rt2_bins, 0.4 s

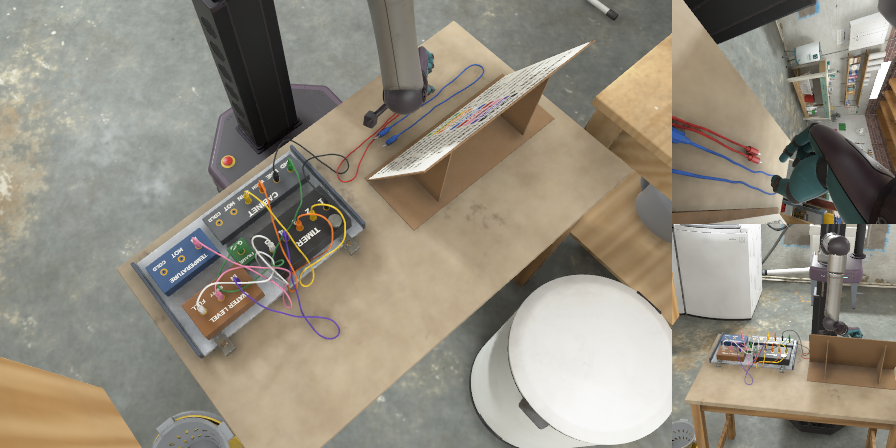R 410 174 58, 18 59 -79, -96 29 0, 10, tips 15 29 124, 16 65 125, 6 43 74, -10 40 66, -21 39 59. Base. Camera 930 -433 1149, -33 21 -92, 63 77 -5

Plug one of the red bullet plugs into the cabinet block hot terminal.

0 123 127 125 135 128 135 229 128 128 128 128 128 128 128 128 128 128 128 128 128 128 128 128 128 128
